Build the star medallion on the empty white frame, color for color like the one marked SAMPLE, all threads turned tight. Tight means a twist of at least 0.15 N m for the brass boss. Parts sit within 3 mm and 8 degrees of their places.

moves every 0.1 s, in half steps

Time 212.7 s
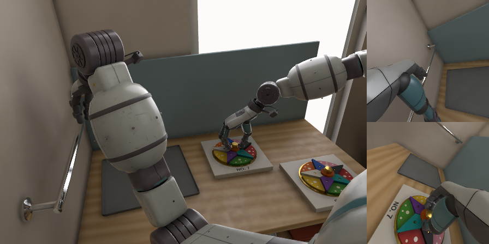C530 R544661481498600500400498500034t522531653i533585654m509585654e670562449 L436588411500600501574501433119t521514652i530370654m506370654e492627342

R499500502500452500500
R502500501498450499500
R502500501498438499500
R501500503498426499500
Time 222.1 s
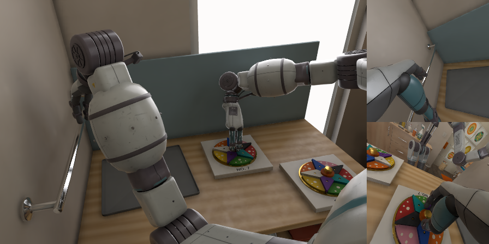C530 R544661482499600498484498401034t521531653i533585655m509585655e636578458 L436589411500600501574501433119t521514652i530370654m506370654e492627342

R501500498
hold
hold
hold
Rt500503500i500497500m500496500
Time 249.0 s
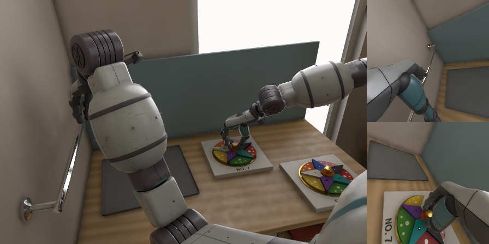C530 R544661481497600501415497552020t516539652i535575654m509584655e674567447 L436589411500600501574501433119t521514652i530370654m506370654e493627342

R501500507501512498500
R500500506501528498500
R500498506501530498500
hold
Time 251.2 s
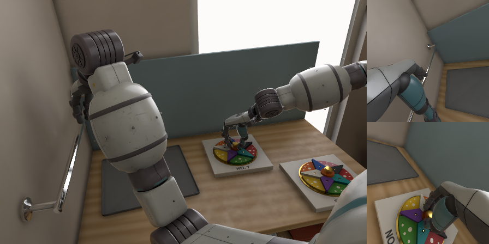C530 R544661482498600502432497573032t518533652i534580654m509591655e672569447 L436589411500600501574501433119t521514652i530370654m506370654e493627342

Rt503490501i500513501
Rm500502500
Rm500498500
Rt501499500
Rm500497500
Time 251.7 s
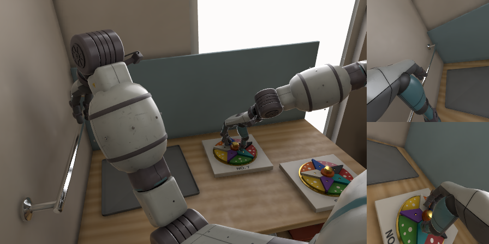C530 R544661482498600502432497573046t521525653i534590655m509593655e672569447 L436589411500600501574501433119t521514652i530370654m506370654e493627342

R500494500
R500470500e506482500
R505442498
R524416490
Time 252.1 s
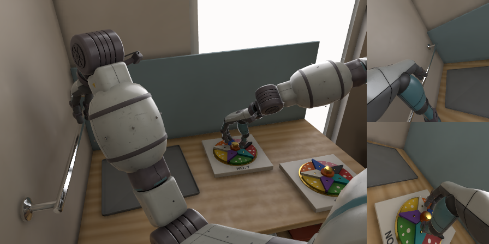C530 R544655482498600502432497573046t521525653i534590655m509592655e673566447 L436589411500600500574500433119t521514652i530370654m506370654e492627342

R548410475498500499500
R577422461
R596440452
R607452448
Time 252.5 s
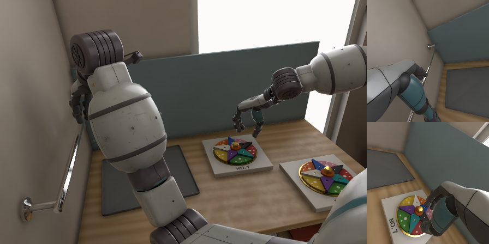C530 R558640475498600502432497574046t521525653i534591655m509592655e688555439 L436589411500600501574500433119t521514652i530370654m506370654e493627342

R605454447
R605454447e591432408
R602454448
R589460455
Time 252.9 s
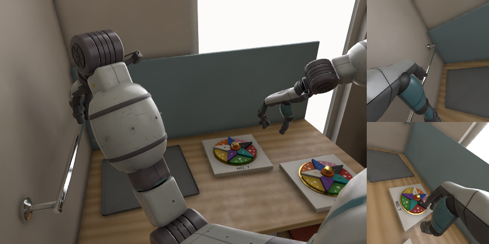C530 R579631464498600502432497573046t521525653i534591655m509592655e706541421 L436589411500600500574500433119t521514652i530370654m506370654e492628342

R569468464
R541484480
hold
hold
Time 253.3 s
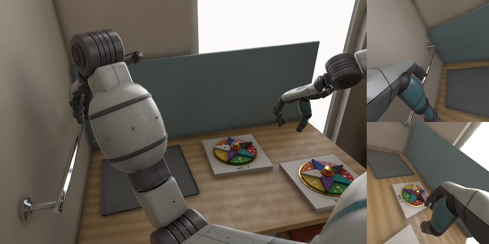C530 R589626459498600502432497573046t521525653i534591655m509591655e713534410 L436588411500600501574501433119t521514652i530370654m506370654e492628342

hold
hold
hold
R503498499
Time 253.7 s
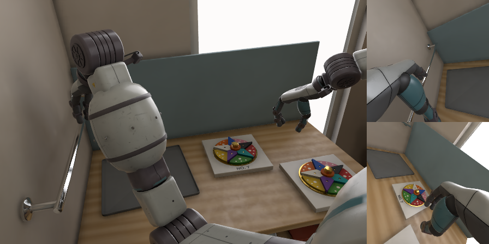C530 R589626460499600502432498573046t521525653i534591655m509591655e713534410 L436588411500600501574501433119t521514652i530370654m506370654e492627342

R503498499
hold
hold
hold
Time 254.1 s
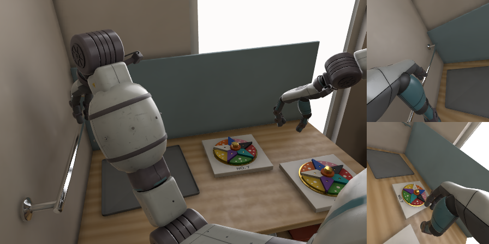C530 R589626459499600502432498573046t521525653i534591655m509591655e713534410 L436589411500600501574501433119t521514652i530370654m506370654e492628342

hold
hold
hold
hold
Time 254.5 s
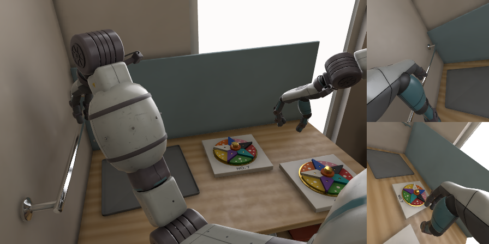C530 R589626459499600502432498573046t521525653i534591655m509591655e713534410 L436588411500600501574501433119t521514652i530370654m506370654e492628342

hold
hold
hold
hold
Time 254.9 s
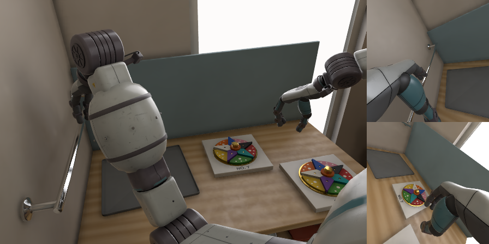C530 R589626459499600502432498573046t521525653i534591655m509591655e713534410 L436589411500600501574501433119t521514652i530370654m506370654e492628342

done
